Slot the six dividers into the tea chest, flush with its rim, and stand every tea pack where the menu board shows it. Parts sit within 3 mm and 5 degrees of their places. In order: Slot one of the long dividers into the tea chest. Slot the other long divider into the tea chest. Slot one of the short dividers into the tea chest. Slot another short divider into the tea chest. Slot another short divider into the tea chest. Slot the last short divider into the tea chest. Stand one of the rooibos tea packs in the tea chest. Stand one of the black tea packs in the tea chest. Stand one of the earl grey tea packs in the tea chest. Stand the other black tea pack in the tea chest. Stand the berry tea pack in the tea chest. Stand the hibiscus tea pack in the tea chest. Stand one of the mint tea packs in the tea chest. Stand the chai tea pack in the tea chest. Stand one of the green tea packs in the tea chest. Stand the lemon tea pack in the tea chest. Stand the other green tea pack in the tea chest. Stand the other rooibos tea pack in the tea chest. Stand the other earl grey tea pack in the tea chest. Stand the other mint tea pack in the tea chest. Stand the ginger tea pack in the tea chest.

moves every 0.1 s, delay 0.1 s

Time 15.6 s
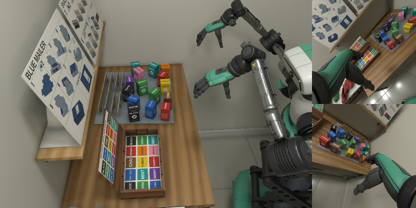C543 R569677555500600500403500523096t515488623i521606624m504606625r487607622l472604602e655682572 L553663442500600500598500478096t515512623i521394624m504394625r487393622l472396602e591651359

hold
B501500501
B505501505
R500500500 L500500500 B511502510
B517502515
B522503520
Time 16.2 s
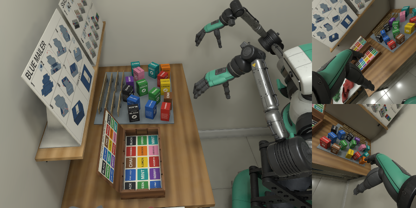C543 R565677553500600500402500521096t515488623i521606624m504606625r487607622l472604602e648682572 L551663439499600500598501480096t515512623i521394624m504394625r487393622l472396602e589651357

B527504524
B530505527
B533505530
B535505533
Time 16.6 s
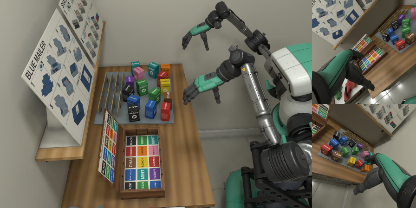C543 R544678546500600500401500514096t515488623i521606624m504606625r487607622l472604602e625682570 L539663431500600500599500487096t515512623i521394624m504394625r487393622l472396602e584651351

B538506535
B539506536
B539506536
B538506535
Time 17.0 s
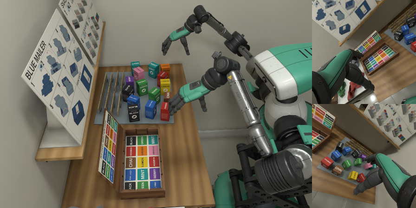C543 R517678532500600500400500503096t515488623i521606624m504606625r487607622l472604602e595682565 L524663418500600500600500498096t515512623i521394624m504394625r487393622l472396602e577651343

B537506534
B534506532
B531505529
B528504525
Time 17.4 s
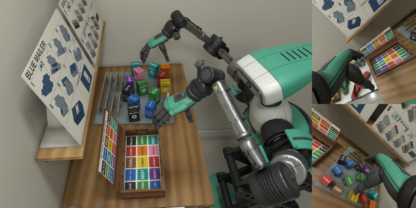C543 R493678517501600501400501493096t515488623i521606624m504606625r487607622l472604602e568682558 L512663404500600500600500508096t515512623i521394624m504394625r487393622l472396602e572651335

B524503521
B519503517
B513502513
B508501508
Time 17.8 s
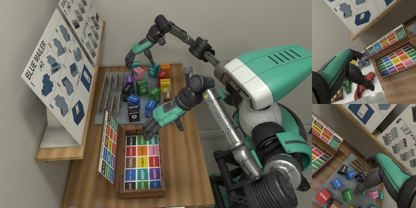C543 R479678506501600501401501487096t515488623i521606624m504606625r487607622l472604602e554682552 L505663394500600500599500514096t515512623i521394624m504394625r487393622l472396602e569651330

hold
hold
hold
hold
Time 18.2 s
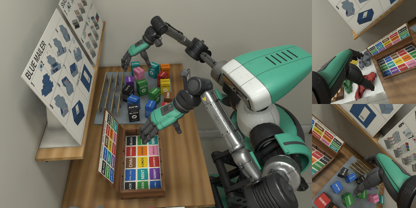C543 R478677505500600501401500486096t515488623i521606624m504606625r487607622l472604602e553682552 L504663393500600500599500515096t515512623i521394624m504394625r487393622l472396602e569651330

hold
hold
R501494500e496501498 L502494501e490507501
R503485501500500501500e492501494 L503485501500500501500e478513503
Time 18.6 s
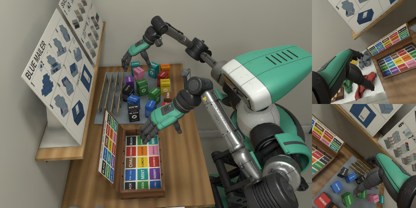C543 R478677505500600501401501486096t515488623i521606624m504606625r487607622l472604602e552682551 L504663393500600500599500515096t515512623i521394624m504394625r487393622l472396602e567652330

R502479501e490497491 L502479501e474513507
R501479500e490495489 L501479500e476511511
R500487500e489499488 L499487500e478514512
R497496500500500499500e489506488 L497495499e483514511
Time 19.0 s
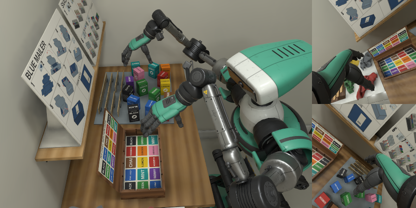C543 R479669505499600500401499486096t515488623i521606624m504606625r487607622l472604602e547681547 L505654393499600501599501515096t515512623i521394624m504394625r487393622l472396602e557657334

Re492508492 L497502500e491510506
hold
hold
hold
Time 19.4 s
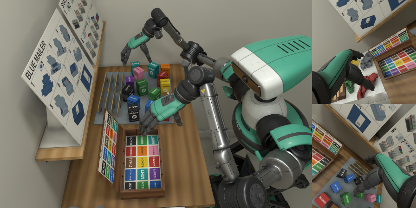C543 R478669505500600500401500486096t515488623i521606624m504606625r487607622l472604602e545683545 L504655393499600501599501515096t515512623i521394624m504394625r487393622l472396602e555660335

hold
hold
Ri501500500m501500500r500484501l500495502
Ri502500500r500456492l502471507
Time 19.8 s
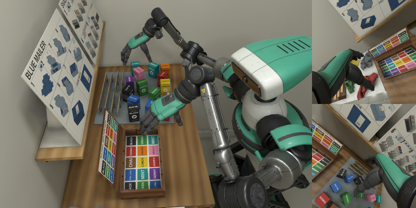C543 R478669505500600500401500486096t515488623i521606624m504606625r487606622l472604602e545683545 L504654393499600500599501515096t515512623i521394624m504394625r487393622l472396602e555659335

Ri502500500m502500500r502438465l506442491
Rr503454448l507443463
Rl505469455
Rl501494468
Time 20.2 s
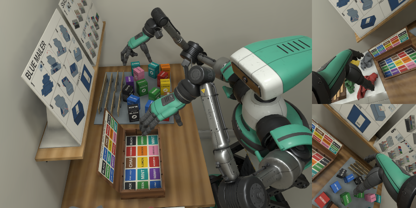C543 R478669505500600500401500486096t515488623i523606624m506606625r490540579l479539581e545683545 L504654393499600500599501515096t515512623i521394624m504394625r487393622l472396602e555659335

Rl500500490
Rt500501500i500495501m500498500r500501495l500500495 L500500499
Rt500507501i500490501m500493500 L503503496e505499494
Rt500511501i501486501m500488500r500500497 L507507491e513499487
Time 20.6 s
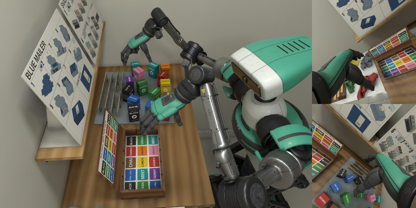C543 R478669505500600500401500486096t515489623i523602625m506605625r490540567l479539561e546683545 L504655393499600500599501515096t515512623i521394624m504394625r487393622l472396602e556659334

Rt500515501i501488500m500488500 L512513483500503500500e525498476
Rt500512500i500489500m500488500 L517521475500506499500e539501465
Rt500512500i500489500m500488500 L522527466500512499500e546514460
Rt500513500i500488500m500488500 L526531460501518500500e554528459
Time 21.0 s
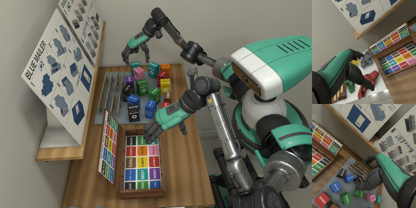C543 R478669505500600500401500486067t515505624i524586626m506589625r490540566l478539559e545683545 L510662385500600500600500508096t515512623i521394624m504394625r487393622l472396602e570662321

Rt500513500i500489500m500488500 L527532458501523500500e562534464
Rt500511500i500488500m500488500 L526533457500525500500
Rt500509500i500487500m500488500 L527532458500526500500
Rt500509500i500492500m500488500 L529532459500525499500
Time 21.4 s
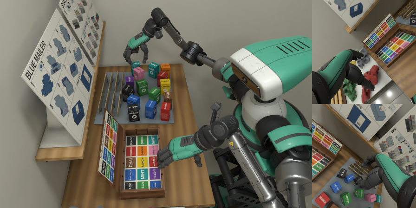C543 R478669505500600500401500486037t515520624i524571626m506574625r490540566l478539559e545683545 L521676367499600500597501474096t515512623i521394624m504394625r487393622l472396602e599674308

Rt500510500i500494500m500493500 L530529463500521500500
Rt500504500i500497500m500495500 L528526468500516500500
Rt500504500m500497500 L521523477500509500500
Rt500502499i500497499m500498499 L513519486
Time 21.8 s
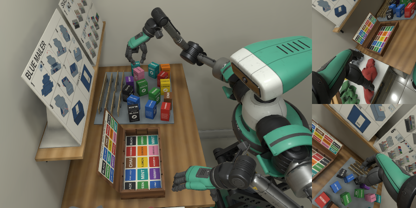C543 R478669505500600500401500486020t515529625i524563626m506564626r490540566l478539559e545683545 L533689352499600500586501448096t515512623i521394624m504394625r487393622l472396602e625676309

Rt501512497i499494498m500494498r500501498l501501499 L506511493
Rt500501500i500499500m500499500r499500500l501500500
Rt500506498i499497499m500497499r500500499l500500499 L500500500
Rt499496501i500503501m500502501r500500501l500500501
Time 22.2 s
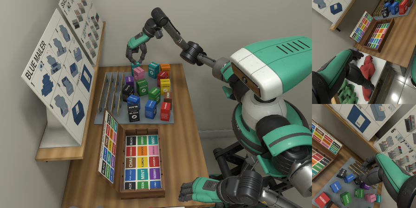C543 R478669505500600500401500486010t516534623i523559625m506560625r490540565l479539559e545683545 L535693349499600500585501447096t515512623i521394624m504394625r487393622l472396602e629675310

R500500500
R496504503e504498503
R491510506e509496507
R483519512e510500508
